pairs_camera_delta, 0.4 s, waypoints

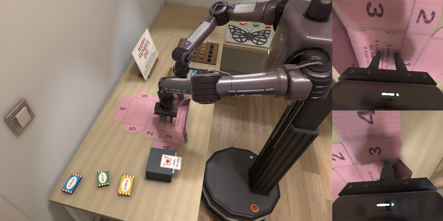R 84 -43 1289, 4 79 61, 98 9 -18, 0. L 2 48 1211, 1 54 84, -98 -16 11, 40. Base. Camera 939, 2 -68 -74

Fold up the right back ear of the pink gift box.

R: position x=-21 y=-37 z=+24 rotation rx=+2.8 ry=-12.7 rz=-4.3 | L: position x=+2 y=+8 z=+9 rotation rx=+0.2 ry=-0.1 rz=-0.1 | base forward=+0 left=+0 turn_left=+0.0
